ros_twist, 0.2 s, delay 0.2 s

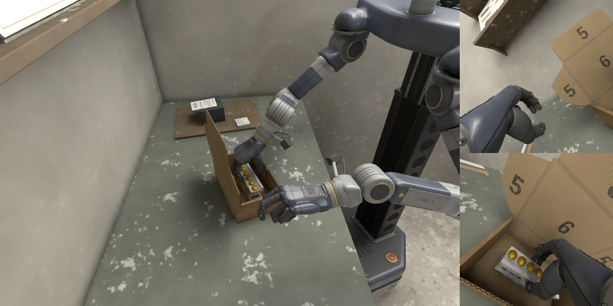R 573 2 919, 2 0 -100, 100 -2 2, 37, tips 14 17 124, 24 68 125, 6 68 126, -10 43 56, -22 42 51. L 613 251 1026, 62 -16 -77, -75 19 -64, 25, tips 15 -27 124, 23 -67 125, 7 -67 125, -10 -40 66, -21 -39 59. Base. Camera 800 626 1575, -21 -74 -64, -94 34 -9

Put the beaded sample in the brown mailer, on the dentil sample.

right_twist: {linear: {x: 0.001, y: 0.001, z: -0.059}, angular: {x: 0.00, y: 0.00, z: 0.00}}
right_gripper: {position: 0.022}
right_thumb: {thumb_x: 0.001, thumb_y: -0.015, thumb_z: 0.005}
right_index: {index_x: 0.000, index_y: 0.007, index_z: 0.002}
right_middle: {middle_x: 0.003, middle_y: 0.004, middle_z: 0.005}
right_ring: {ring_x: 0.000, ring_y: 0.000, ring_z: 0.000}
right_little: {little_x: 0.000, little_y: 0.000, little_z: 0.000}
left_twist: {linear: {x: 0.000, y: 0.000, z: 0.000}, angular: {x: 0.00, y: 0.00, z: 0.00}}
left_gripper: {position: 0.025}
left_thumb: {thumb_x: 0.000, thumb_y: 0.000, thumb_z: 0.000}
left_index: {index_x: 0.000, index_y: 0.000, index_z: 0.000}
left_middle: {middle_x: 0.000, middle_y: 0.000, middle_z: 0.000}
left_ring: {ring_x: 0.000, ring_y: 0.000, ring_z: 0.000}
left_little: {little_x: 0.000, little_y: 0.000, little_z: 0.000}
cmd_vel: {linear: {x: 0.000, y: 0.000}, angular: {z: 0.00}}
